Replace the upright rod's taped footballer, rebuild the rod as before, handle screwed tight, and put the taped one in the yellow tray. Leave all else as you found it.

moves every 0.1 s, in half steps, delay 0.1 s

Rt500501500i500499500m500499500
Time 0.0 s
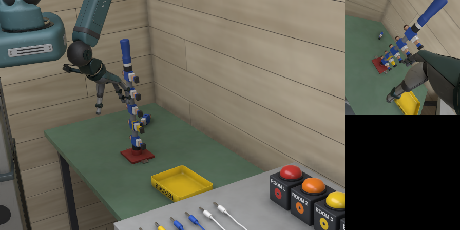C521 R438658692500600500568500573096t515488623i521606624m504606625e450528700

R506500496500502500500t500512501i500488501m500488500
R518500489500506498500t500511501i500487501
R535498477498512498500t500514501i500487501m500488500
R551498462498518496500t500513500i500488500m500488500
R562498448496524496500t500512500i500489500m500488500
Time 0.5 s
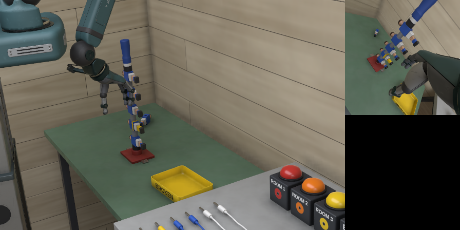C521 R445658688502600499574499567071t515504625i521589626m504591625e456527693

R568498436494528496500t500512500i500490500m500488500
R568496426494530494500t500505500i500498500m500499500
R563496418494530494500t501520498i500488499m500494499
R557498414494530496500t500502500i500497500m500496500
R553498408494528496500t501512498i500489498m500492499
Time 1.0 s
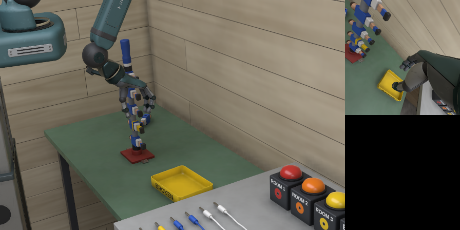C521 R462658668504600494590499544039t516523624i521574625m504579625e470525668

R547496402492528496500t499494500i500503500m500498500
R539496399492530498500
R531498395492530498500
R522498391492530498500
R514496389492530498500
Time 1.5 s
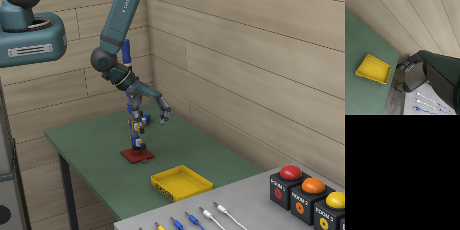C521 R472657640503599486598500518045t515517624i521577625m504577625e474522639

R508492388492528498500
R504484386492528500500
R500478386492528500500
R494470386492526500500
R492460386492526502500
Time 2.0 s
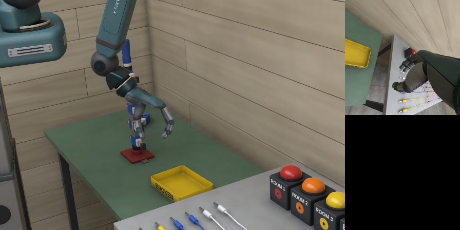C521 R473652610498598479600500491045t515517624i521577625m504577625e466515612

R488452386492524502500
R484446388492524502500
R480442389492524502500
R472442387492522504500
R464442387494522504500
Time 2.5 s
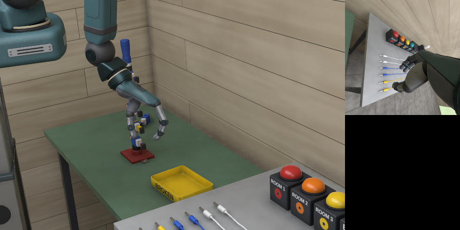C521 R468637580490596474595501469045t515517624i521577625m504577625e446497598

R456442387494524504500
R446442388494522504500
R436442390494522506500
R433444398494522506500
R433450408494520504500
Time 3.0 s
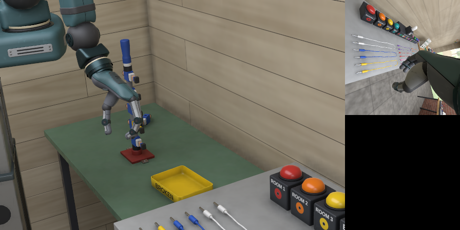C521 R455623553481594473587503451045t515517624i521577625m504577625e428487595

R442460430496516504500
R456472451498510504500
R473486473498506502500
hold
R496498496
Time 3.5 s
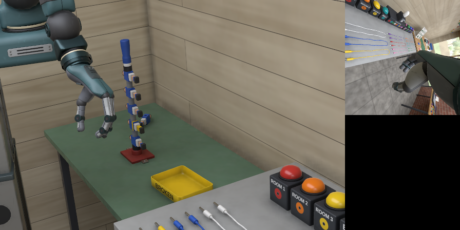C521 R444615539476593473581504441045t515517624i521577625m504577625e417481596

hold
R500500500
B500500502
B499500508
B497500517
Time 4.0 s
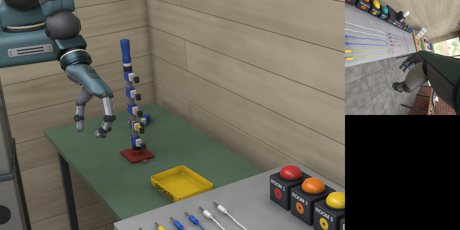C521 R444615540476593473581504442045t515517624i521577625m504577625e417481596

B496500526
B495500534
B494500542
R502500500 B493500549
B492500555
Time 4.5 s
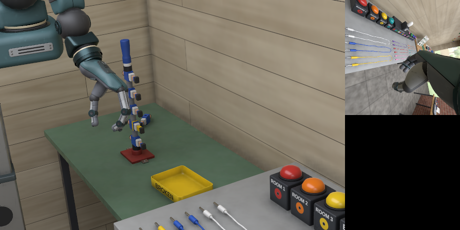C521 R454615549480593469589504454045t515517624i521577625m504577625e419481601

R500500502 B491499560
B491499566
B490499571
B489499574
B488499577
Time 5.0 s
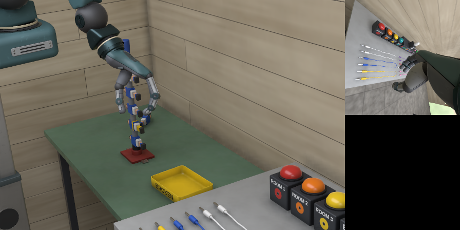C521 R469615569489593465598504478045t515517624i521577625m504577625e422481610

B488499579
B489499580
B489499581
R502500502 B488499580
B488499579
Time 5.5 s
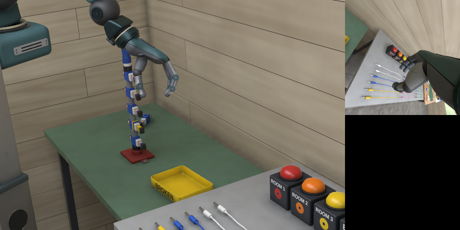C521 R479615598500593464600504509045t515517624i521577625m504577625e422481622

B489499577
B489499574
B490499570
B491499565
B492499560
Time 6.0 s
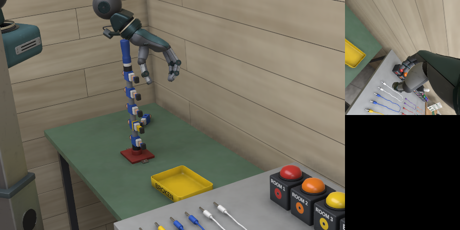C521 R480615624510593465593504536045t515517624i521577625m504577625e418481632

R500500500 B492499554
B493499547
B494499539
B495499532
R500500500 B497499524
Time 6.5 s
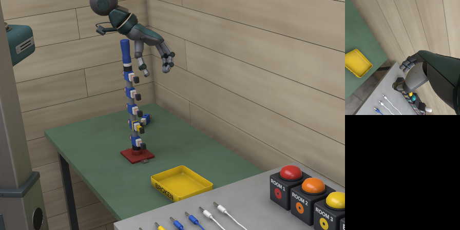C521 R478615640516593467586504551045t515517624i521577625m504577625e415481637

B498499516
R502500500 B499500508
B505500505
B517500511
R500500504 B532500522
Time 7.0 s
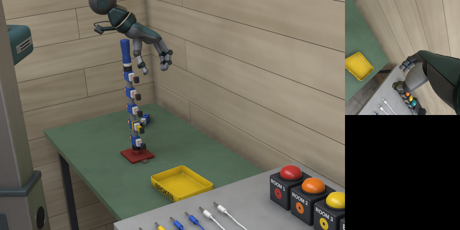C521 R477615646517593468584503554045t515517624i521577625m504577625e415481642

B545501533
R500500508 B553502538
B557502540
B557502538
B552502535
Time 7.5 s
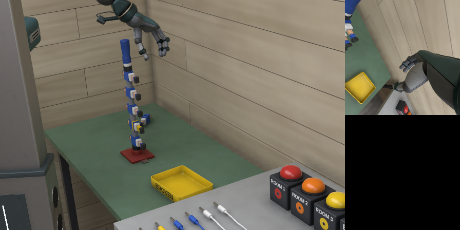C521 R475615690521593470576504565045t515517624i521577625m504577625e414481676

B542502529
B529501520
B514501509
R500500492
hold
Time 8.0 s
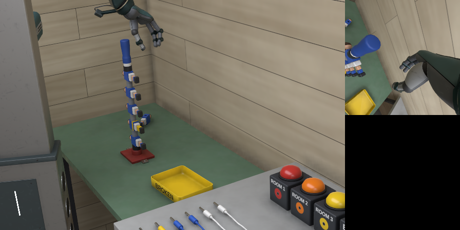C521 R472615710523593471572504570045t515517624i521577625m504577625e412481693

hold
hold
hold
hold
R506508512504502504500t500497500i500502500m500503500 B500500500
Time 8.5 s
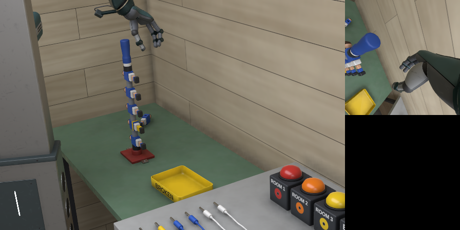C521 R472615710523593471572504569045t515517624i521577625m504577625e412481693

R515520532508506506500t500485500i500514500m500515500
R524536557512510510500t501476500i500525500m500526500
R529546577517512515500t501477500i500520500m500523500
R523552589519514517500i500511499
R513556596519516517500t500494499i500504499
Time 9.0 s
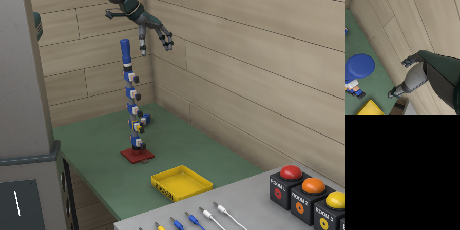C521 R478625726509598482578504562096t515491624i521601626m504603625e421491702

R499558596519516517500
R487560596517518519500
R475560593517518519500
R463562589517520519500
R453562586515520520500
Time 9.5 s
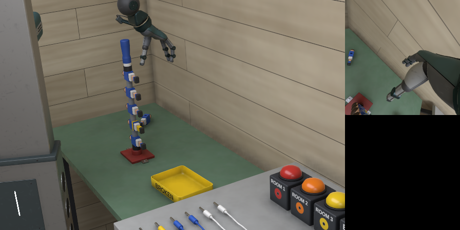C521 R473642752489599497586511549096t515489624i521604625m504604625e426506717

R447562582513520520500
R443562578511520522500
R440562576509520520500
R436562574509520520500
R434562570507522520500
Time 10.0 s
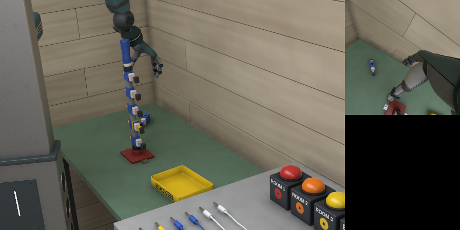C521 R457660773470595510591525534096t515489624i521604625m504604625e424521733

R430564568507522520500
R428564564505522518500
R426562560503520518500
R430556554503520516500
R443544540500516512500
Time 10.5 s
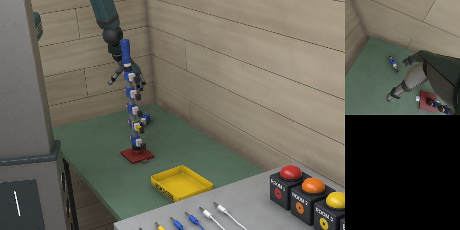C521 R437677791457588521590540516096t515489624i521604625m504604625e415537746

R461528525500510508500
R480512513
R494504504
R500500502500500500500
hold
R500500500
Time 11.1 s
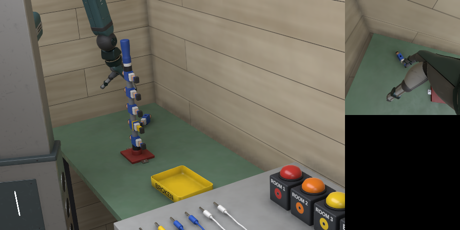C521 R432680794454586523589544512096t515489624i521604625m504604625e412541749

R500508500e500508500
R500524500e500524500
R500540500e500540500
R500550500e500550500
R500550500e500550500
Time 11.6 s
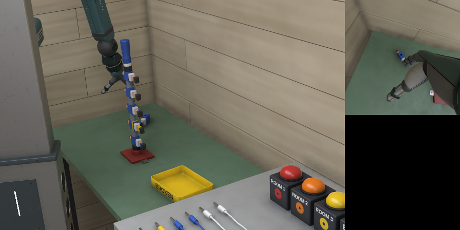C521 R432689794454586523589544512096t515489624i521604625m504604625e412550749

R500546500e500546500
R500540500e500540500
R500530498e498530500
R500514498e500514498
hold
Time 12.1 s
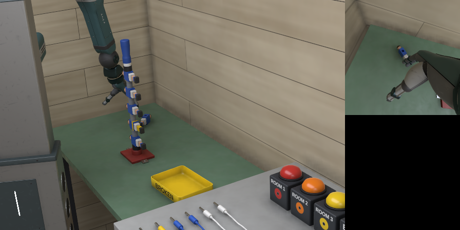C521 R432698794454586523589544512096t515489624i521604625m504604625e412559749

hold
hold
hold
R498518502
R496536502
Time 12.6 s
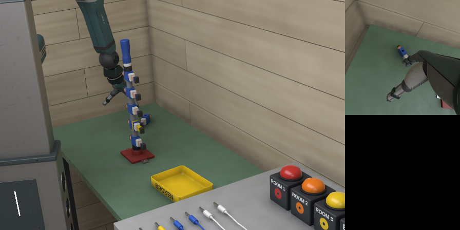C521 R432699794454586523589544512096t515489624i521604625m504604625e412560749

R498550502
R500554500
R512538494500502500500
R526518487500506500500
R533506483502508500500
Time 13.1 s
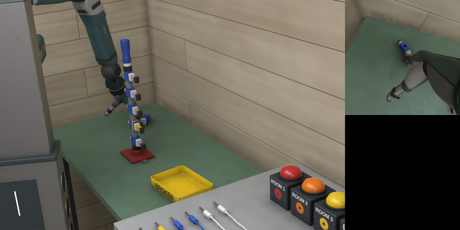C521 R434710793455586523589544510096t515489624i521604625m504604625e414571748

R537502483502508500500
R538502485500508500500
R534500487500508500500
R520500491
hold
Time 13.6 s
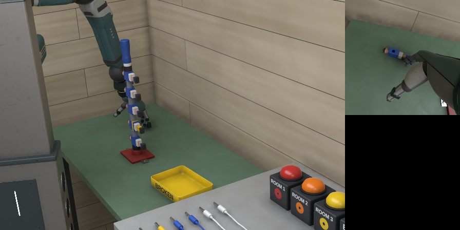C521 R442710790457586527590544505096t515489624i521604625m504604625e418572745

hold
hold
R490496496500498500500t500514501i500487501m500488500
R482488495
R486462496500498500500t500513500i500489500m500488500
R500440502502496498500t500510499i500491499m500488500
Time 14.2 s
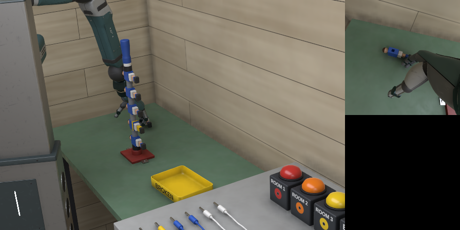C521 R440708789456586527590544506076t515502625i521592626m504594625e418567746

R518442507508492490500t500511499i500490499m500488500
R535456515515486479500t500507500i500489500m500488500
R555478522521480467500t500505500i500495500m500495500
R567498526525478459500t500504500i500496500m500496500
R561512524521480459500i500497500m500499500
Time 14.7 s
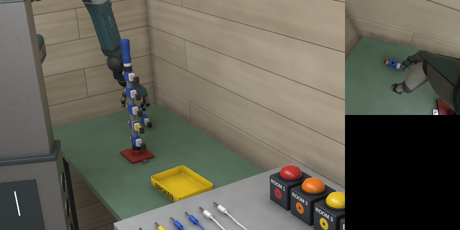C521 R448697792467589532594528519052t515513624i521579625m504579625e419561744

R547522524517484465500t501518498i500488499m500493499
R527532523511490478500t500507500i500495500m500497500
R509536518506494490500t500498500i500502500m500501500
R500524510t499492501m500503500
Rm500502500
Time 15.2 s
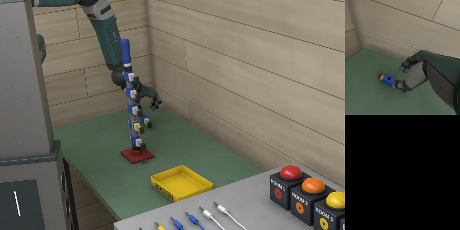C521 R459704799486591540594500534040t516520624i521574625m504576625e421575743

hold
hold
R496522508500498500500
R493544516500496500500
R491552520500496500500
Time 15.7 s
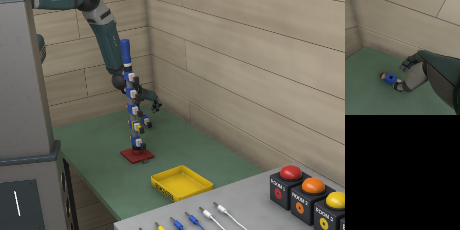C521 R458708801485590540594500535045t515517624i521577625m504577625e420578743

R493548520500496500500
R494532514
R498516508
R500506502
hold
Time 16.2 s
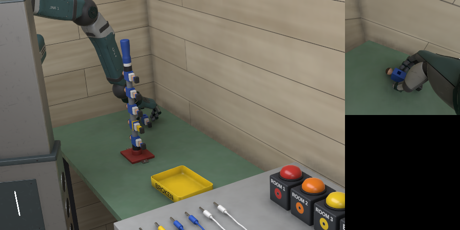C521 R457717805484590540593500537045t515517624i521577625m504577625e417590742

hold
hold
Rt500513500i500488500m500489500
hold
Rt500512500i500488500m500488500
Rt500508500i500492500m500492500
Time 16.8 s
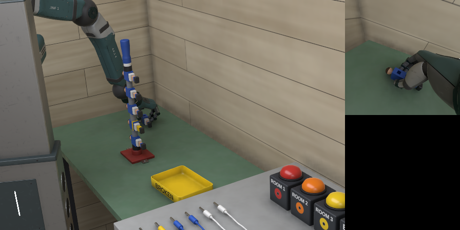C521 R457717804484590540593500537023t515528624i521565625m504567625e417590742

Rt500503499i500497499m500499500
Rt501508497i500495498m500499499
Rt502514495i499492497m500498498
hold
R500492502t501513496i499490497m500496498
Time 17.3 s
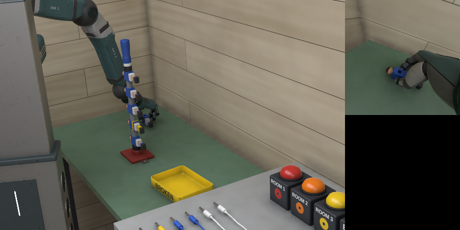C521 R457717804484590540593500537017t515532623i521564625m504564625e417590742

R500476500m500496499
R494458500
R486440498500498500500
R468440495500496500500
R442454492500492500500
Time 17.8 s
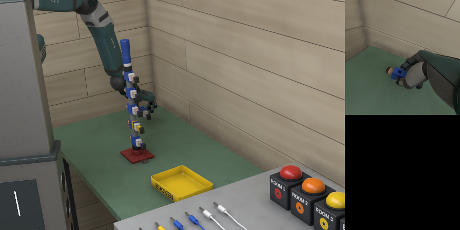C521 R455706804484590540593500538017t515532623i521564625m504564625e418580744

R418470487500488500500
R405480481500488500500
R401486475500486502500
R401488471498486502500
R403486469500486500500
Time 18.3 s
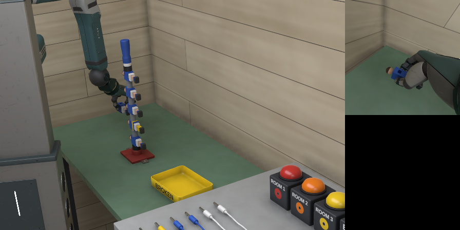C521 R429699797480591537587500549017t515532623i521564625m504564625e410566751

R405486465500486500500
R409486463500486500500
R411488459500486502500
R414486455500486502500
R418486453500486502500
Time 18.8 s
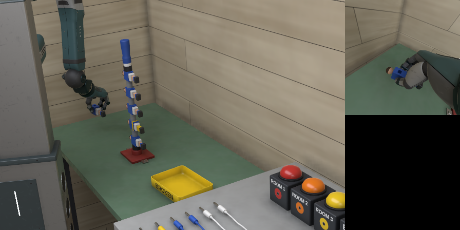C521 R405695786475591534580499559017t515532623i521564625m504564625e400561756

R424488452500488502500
R430488452500488500500
R443490458500490500500
R461494469500492500500
R477496483
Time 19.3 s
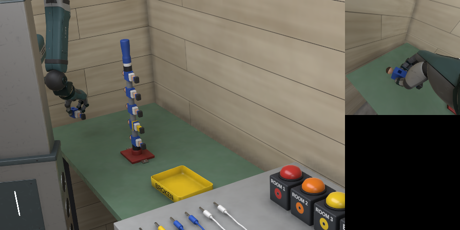C521 R389692774472591532574499567017t515532623i521564625m504564625e392561759

R490498494
R496500500
hold
hold
B497500498
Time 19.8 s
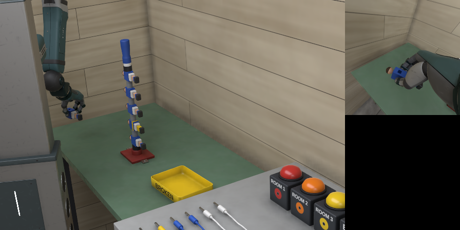C521 R387692773471590532574500568017t515532623i521564625m504564625e391561759

B489500492
R500498498500500500500 B478500483
B466501474
R502498496 B456501466
B448502460
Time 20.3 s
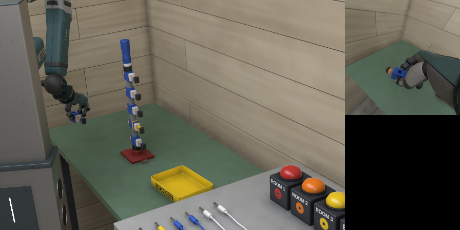C521 R396692757474590534578500562017t515532623i521564625m504564625e399561743

B442502456
B437503453
B435503451
B436503452
B439503455
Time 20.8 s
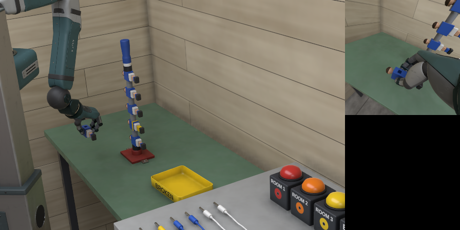C521 R411692716480590538588500547017t515532623i521564625m504564625e411561701

B444502458
B450502464
B459501470
B470501477
Rt502512497i500489497m500496498 B481501486
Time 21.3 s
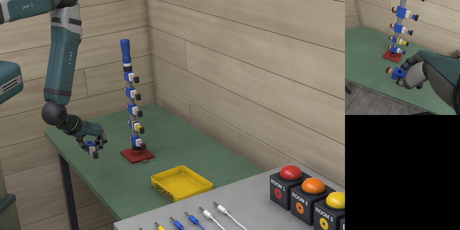C521 R417692684486590540594499535017t515532623i521564625m504564625e415561670

R500502504 B492501493
B501500494
B505500483
B507500469
R502500498 B508500457
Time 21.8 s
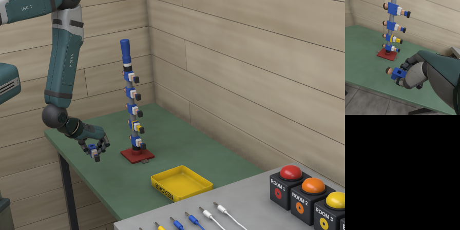C521 R422692680488590541596500530017t515531624i521563625m504564624e420561666

B510500447
R502500500 B512500438
B514500431
B515499426
B515499423
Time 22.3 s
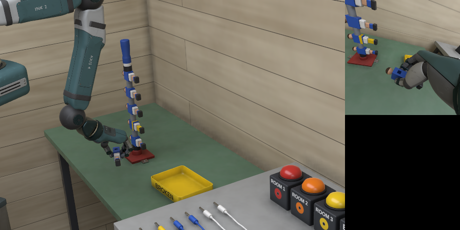C521 R445692668498590542600500506017t515531624i521563625m504564624e439561655

B515499423
B515499424
B514499427
B513499433
B512499441
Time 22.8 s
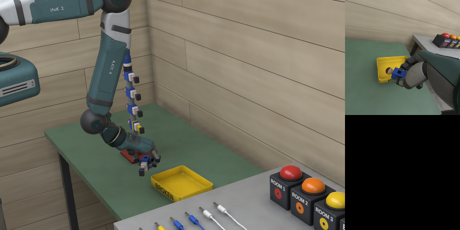C521 R467692647509590541598500478017t515531624i521563625m504564624e457561636

B511500450
B508500461
B506500473
R498498500 B503500485
hold
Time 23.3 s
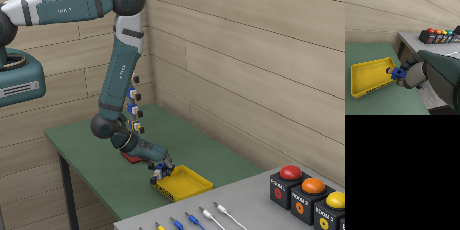C521 R475692635515590540594500466017t515531624i521563625m504564624e464561625

hold
hold
R500500500
Rt503514496m500497500
hold
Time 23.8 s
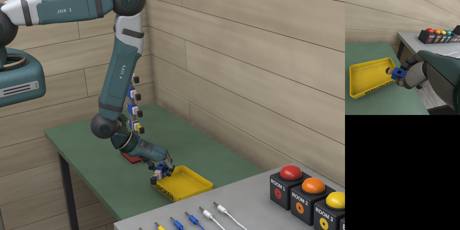C521 R475692636515590540594500466017t515531624i521563625m504564624e464561626

hold
R496502514500496500500
R493506530500490500500
R488512552500484500500
R482514571500478500500
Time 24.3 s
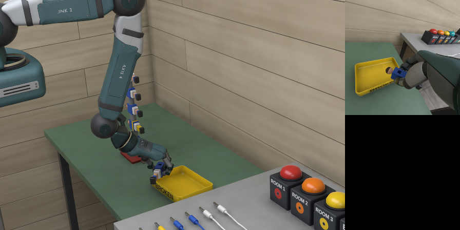C521 R473693642512590541596500472017t515531624i521563625m504563625e463563631

R473516583500474500500
R467518589500472500500
R461520589500472500500
R457518587500472500500
R451518586502472502500
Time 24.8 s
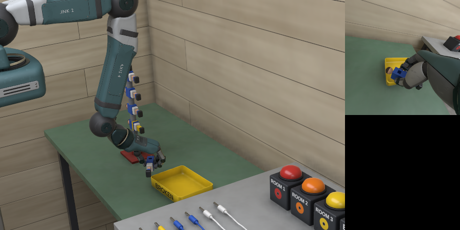C521 R464698665501591542600499498017t515531624i521563625m504563625e456567652

R447518584502472502500
R443520580500472500500
R436520576500472500500
R432518574502472500500
R430518570500472500500
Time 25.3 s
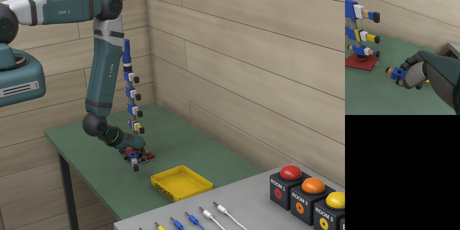C521 R447704686490591541597500524017t515531624i521563625m504563625e442572670

R436524560500476500500
R445530546500480502500
R463540529500488502500
R480546515502494500500
R492538504
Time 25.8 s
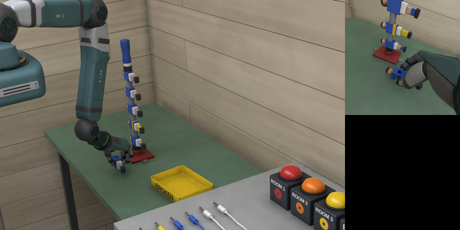C521 R435714697483591539592500539017t515531624i521563625m504563625e432582679

R498524500
R500512500
hold
hold
Rt501510498i499493498
